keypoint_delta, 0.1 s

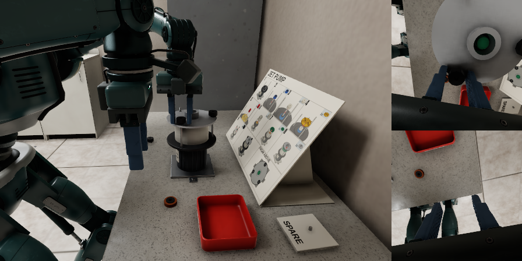R -92 187 343, 0 100 1, 8 1 -100, 50. L -38 223 593, 0 100 0, 100 0 -6, 32. Base. Camera 404, 0 40 92, 100 0 0

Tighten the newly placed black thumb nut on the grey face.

L500500500469500502530500498 B500500500
